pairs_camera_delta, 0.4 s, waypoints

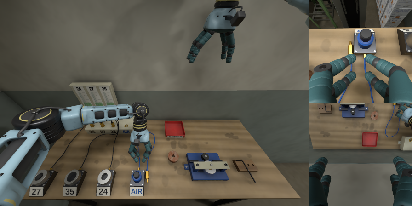R 199 -167 379, 0 75 66, -100 1 -1, 112, tips 19 -66 131, 19 66 131, -19 66 131, -19 -66 131. L -63 248 476, 1 99 13, -100 1 2, 15, tips 18 16 131, 19 -15 131, -19 -16 131, -19 16 131. Base. Camera 580, 0 -75 -66

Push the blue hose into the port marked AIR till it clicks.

R: position x=+0 y=+0 z=+0 rotation rx=-0.1 ry=+0.0 rz=+0.0 | L: position x=+30 y=+25 z=+1 rotation rx=-11.2 ry=-2.6 rz=-1.1 grip=-1 thumb thumb_x=+0 thumb_y=+0 thumb_z=+0 index index_x=+0 index_y=+0 index_z=+0 middle middle_x=+0 middle_y=+0 middle_z=+0 ring ring_x=+0 ring_y=+0 ring_z=+0 | base forward=+0 left=+0 turn_left=+0.0
